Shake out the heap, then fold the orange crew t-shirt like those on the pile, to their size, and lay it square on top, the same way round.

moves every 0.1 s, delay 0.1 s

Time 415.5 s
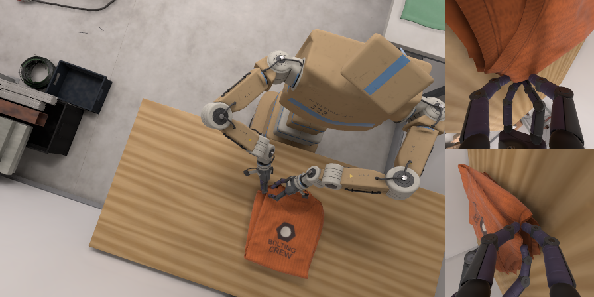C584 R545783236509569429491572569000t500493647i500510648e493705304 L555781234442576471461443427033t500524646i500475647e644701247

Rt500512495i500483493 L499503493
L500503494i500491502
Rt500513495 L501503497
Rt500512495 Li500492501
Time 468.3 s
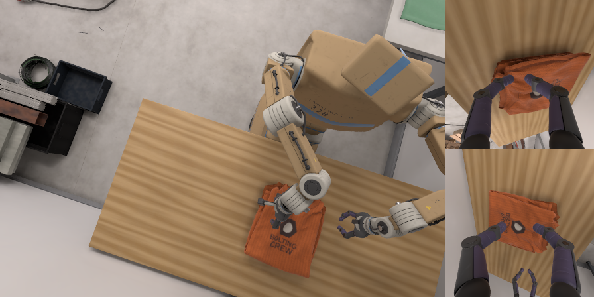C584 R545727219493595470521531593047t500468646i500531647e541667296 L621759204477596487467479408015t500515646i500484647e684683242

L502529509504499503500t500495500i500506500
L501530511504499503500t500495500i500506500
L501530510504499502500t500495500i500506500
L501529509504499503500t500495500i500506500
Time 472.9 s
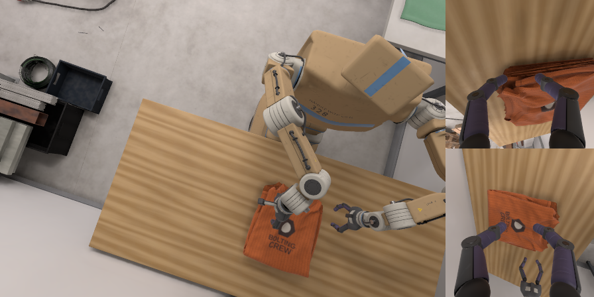C584 R545727219493595470521531593047t500468646i500531647e541667296 L621768207476596488468481407070t500544647i500458648e685686241

L492458496495501496500
L486459497496500497500
L484460497496500497500
L483460497495501496500i500500499
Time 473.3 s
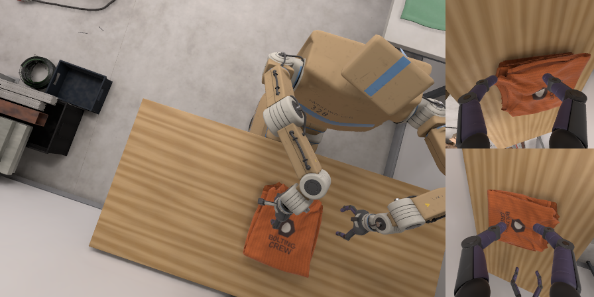C584 R545727219493595470521531593047t500468646i500531647e541668296 L618751205481597482466477409081t500549646i500452647e676676246

L483460497494501496500t500499500i500501499
L484461498495500497500i500501500
L485460497495500497500
L486463497495500497500
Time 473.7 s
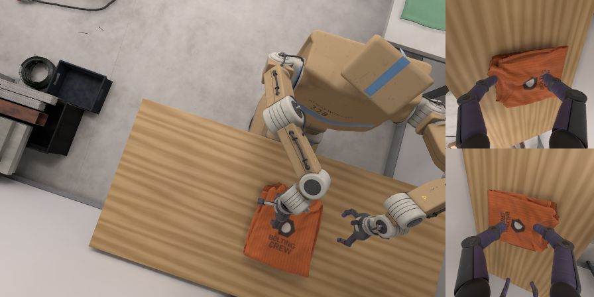C584 R545727219493595470521531593047t500468646i500531647e541667296 L611734203486596475464472411079t500548646i500452646e663668255

L491477499
L497491501
L501499501499500500500
hold
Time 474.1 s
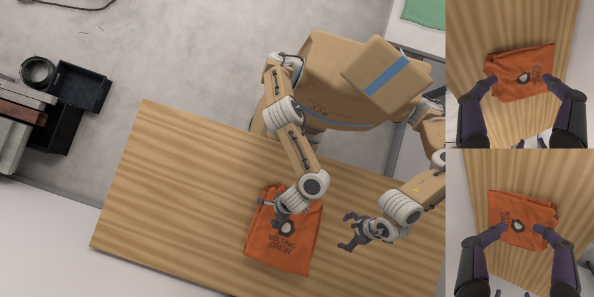C584 R545727219493595470521531593047t500468646i500531647e541668296 L607726202488595472463470412079t500548646i500452647e657667258

hold
hold
hold
hold
L502500502
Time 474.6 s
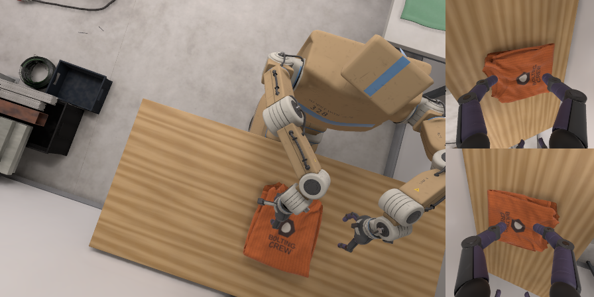C584 R545727219493595470521531593047t500468646i500531647e541667296 L607726202488595472463469412079t500548646i500452647e657667258

hold
hold
hold
R499500510t500488500i500512500 L506500507t500512500i500487500e510494501
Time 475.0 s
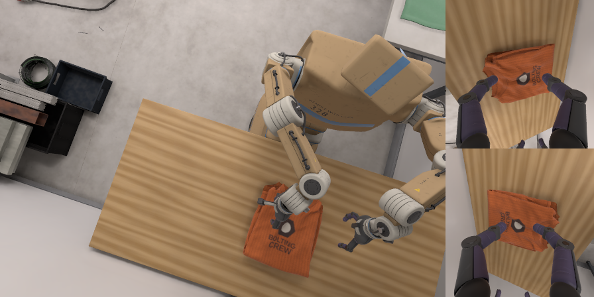C584 R545727219493595470521531593047t500468646i500531647e541667296 L608726202488595471463469412079t500548646i500452647e657667258

R499501518499500500500t500476500i500523500 L511501513t500525500i500476500e521489501
R498500522t500467500i500533500 L514500516499500501500t500524500i500476500
R498500522499500500500t500471500i500533499e481491514 L514500516t500513499
R498501521 L514501515t500504499i500495499
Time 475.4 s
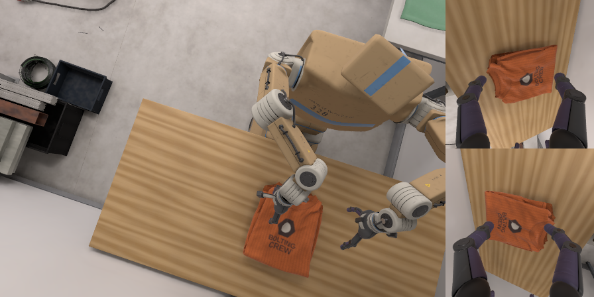C584 R544727227493595468521532592113t500434647i500564648e531663301 L613727207487595470463468413126t500574646i500427647e668663258

R499501521500500500500t500492500i500510499 L513501514500500500500t500501500e517496501
R498501521500500500500t500495499 L513501514e516493504
R498501520t500498499 L513501515500500500500e516494504
R498501520499500500500 L513501515
